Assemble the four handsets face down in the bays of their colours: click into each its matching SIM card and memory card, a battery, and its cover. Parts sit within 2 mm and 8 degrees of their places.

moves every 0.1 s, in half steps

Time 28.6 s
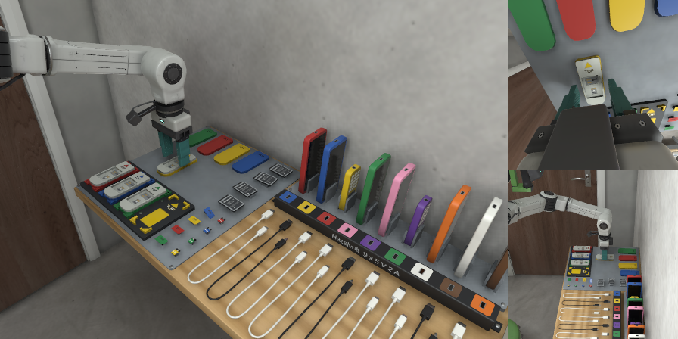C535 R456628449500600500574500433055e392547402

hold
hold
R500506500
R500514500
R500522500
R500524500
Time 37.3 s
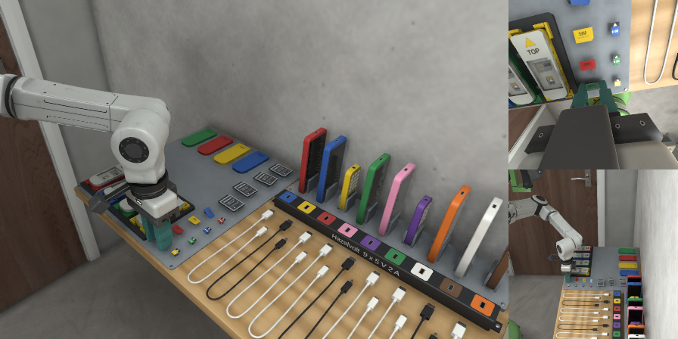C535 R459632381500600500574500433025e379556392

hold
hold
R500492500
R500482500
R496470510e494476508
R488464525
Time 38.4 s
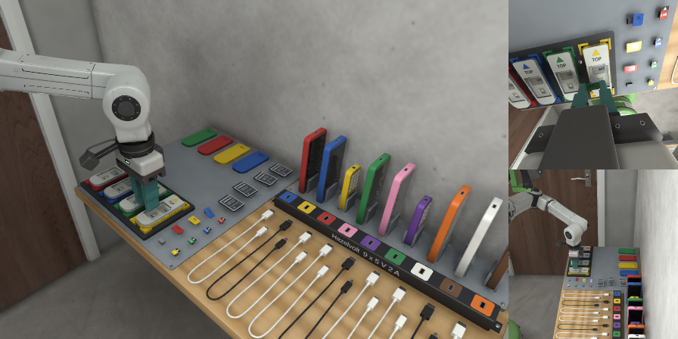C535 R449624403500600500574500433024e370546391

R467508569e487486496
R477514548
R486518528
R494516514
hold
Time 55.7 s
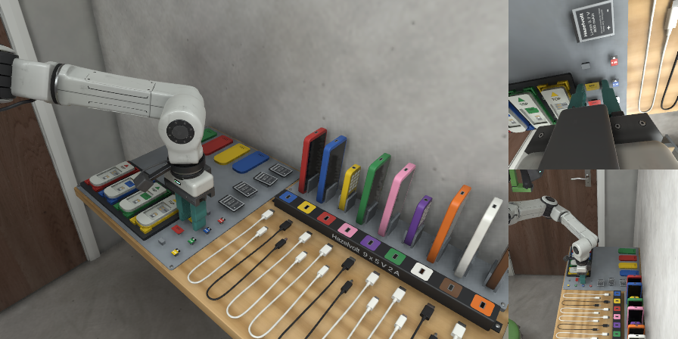C535 R473632396500600500574500432032e393553400

hold
hold
hold
hold
R500494500
R500484500
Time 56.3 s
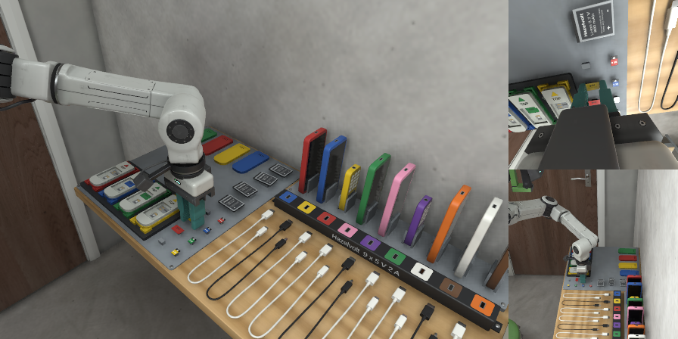C535 R473632396500600500574500432024e393553400

R493472501
R479466507
R460470514
R442484521e441476485
R435498522e439480481
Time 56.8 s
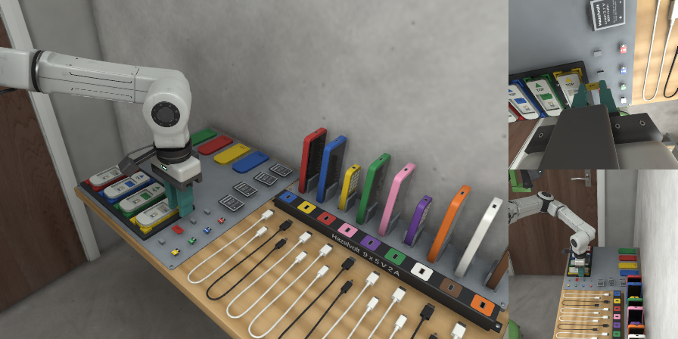C535 R466625398500600500574500432024e385548399

R443506519
R460512514500498500500
R474516508
R489514503
hold
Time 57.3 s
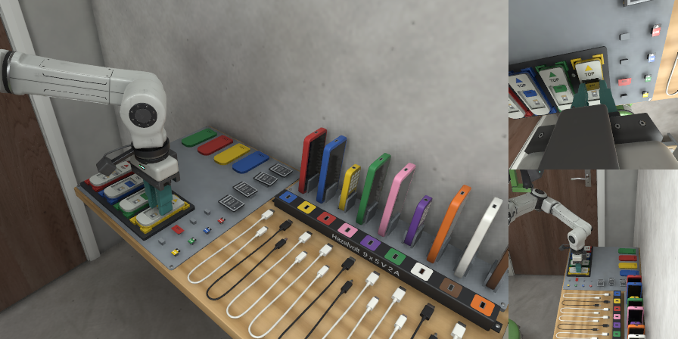C535 R456628402500600500574500433024e377548395

R500502500
R500500500
hold
R500498500500500500505
hold
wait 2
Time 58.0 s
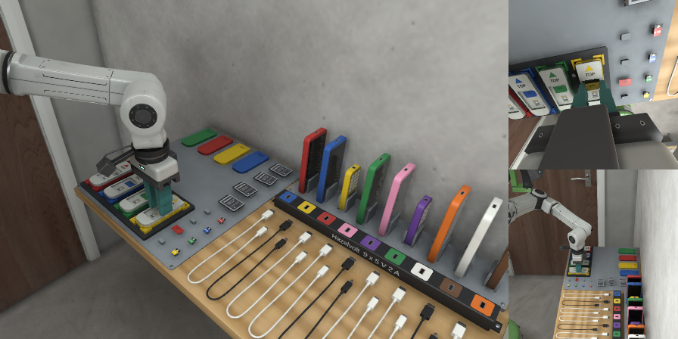C535 R456628402500600500574500433025e377548395

hold
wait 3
R501500499500500500471
hold
R500500500
hold
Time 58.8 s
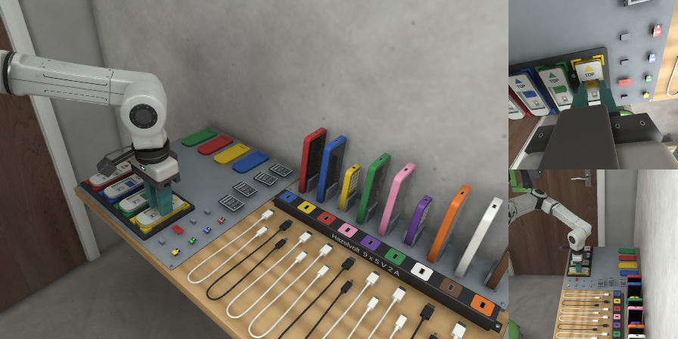C535 R456628402500600500574500433021e377548395

hold
hold
hold
hold
R500502500
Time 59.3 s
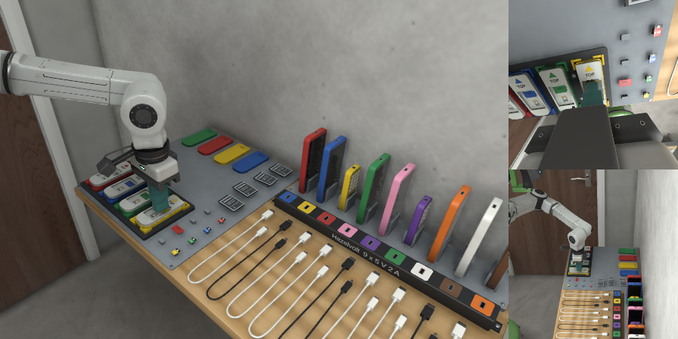C535 R456628402500600500574500433000e377548395

R500504500
R500510500
R501516499
R501516499
hold
R500512500
R500506500
R500502500
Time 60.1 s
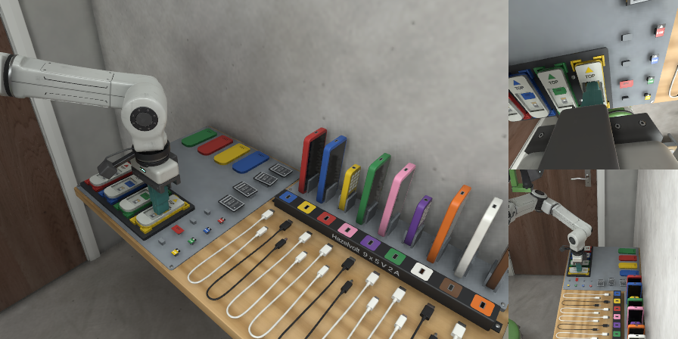C535 R456630402500600500574500433000e377549394

hold
hold
R501486499500500500530
R503472497
R511472483
R523484469e517494511
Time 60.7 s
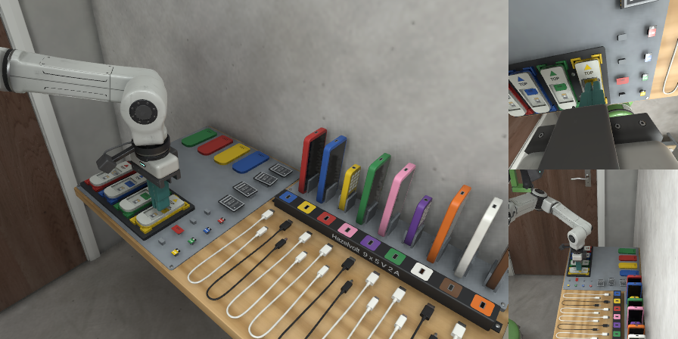C535 R457626401500600500574500433003e377547395

R532496458
R534500452
R530508456
R524514468
R514518480
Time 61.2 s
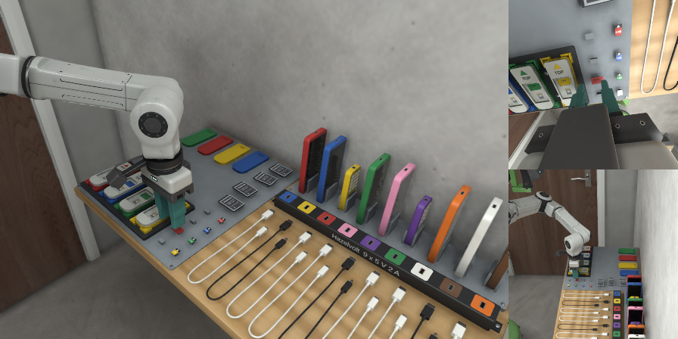C535 R465627390500600500574500433030e385551397

R507516490
R501510496
hold
R500500500
hold
hold
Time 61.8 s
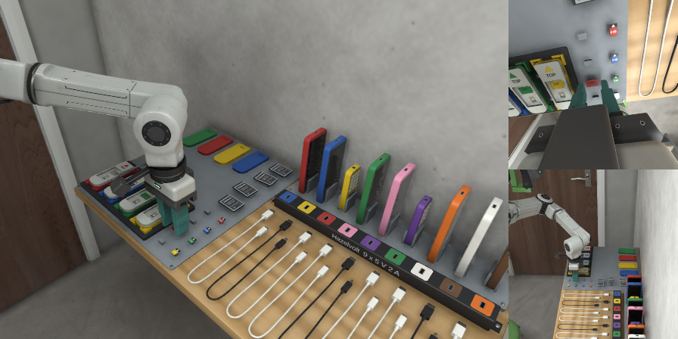C535 R466629389500600500574500433030e386552397

R500508500
R500516500
R500514500
R500510500
hold
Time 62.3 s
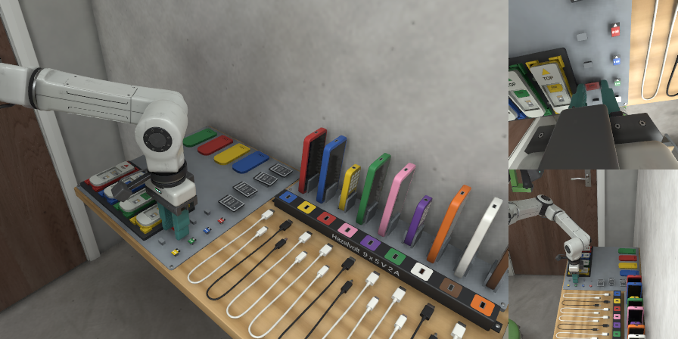C535 R466632389500600500574500433030e386554397

hold
hold
R500498500500500500492
hold
hold
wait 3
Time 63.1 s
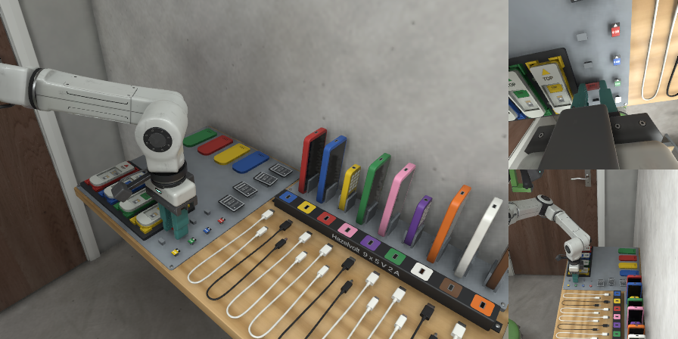C535 R466632389500600500574500433025e386554397

R500494500
R499482499
R493470504
R484462515e482470504
R467464535e465462498
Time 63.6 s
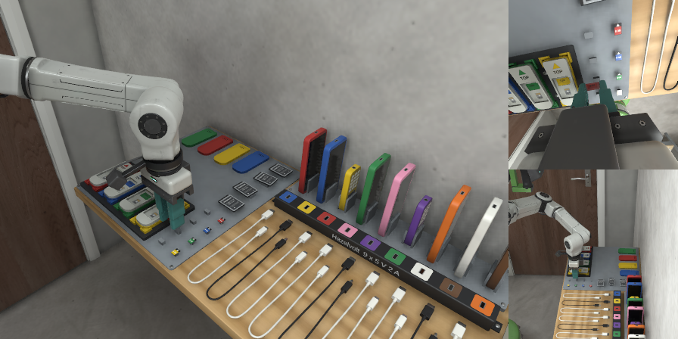C535 R464625391500600500574500433024e384550397

R447478555e448464487
R431490567e437472475
R426496573e439474473
R426498573e445476473
R426500573e452478474
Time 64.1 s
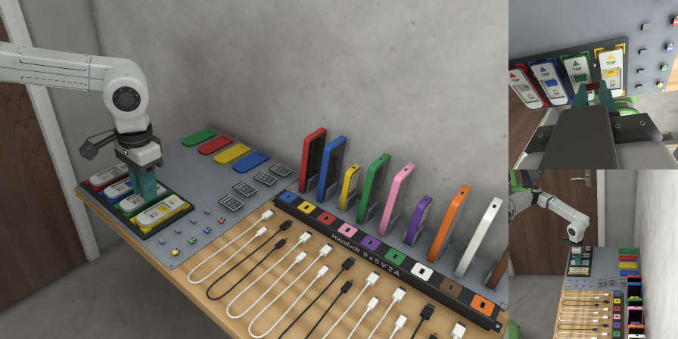C535 R446623409500600500574500433024e370543392

R426500573e459482476
R427500574e466486477
R429500573e473488481
R433502569e479492484
R440506559e486498489
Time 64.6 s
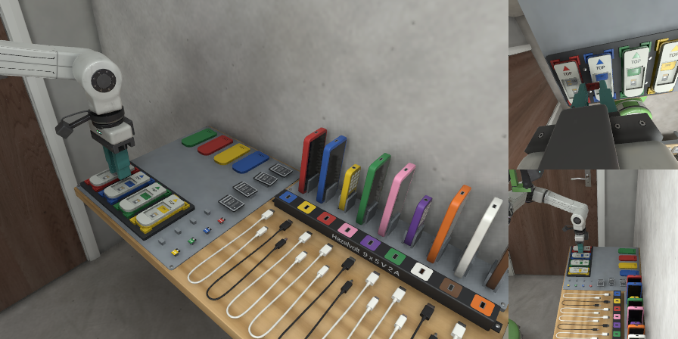C535 R427624428500600500574500433024e361539386

R453512546e493504493
R467518532e500510497
R481522518e500510497
R493518507
hold
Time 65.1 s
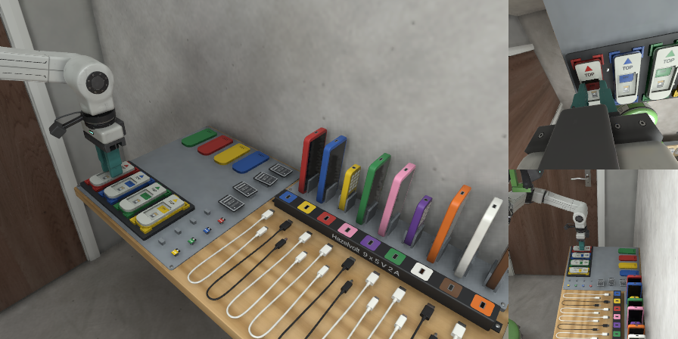C535 R421628434500600500574500433024e361541385

hold
hold
R500500500500500500505
hold
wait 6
R499498499500500500471
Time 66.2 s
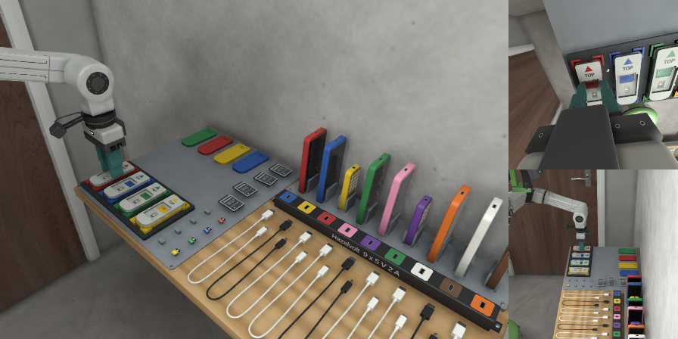C535 R421628434500600500574500433029e361541385

hold
hold
hold
hold
hold
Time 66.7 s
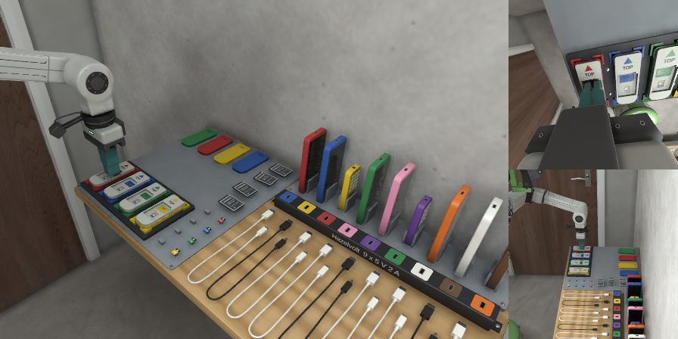C535 R421628434500600500574500433000e361541385

hold
hold
R500502500
R500506500
R500510500
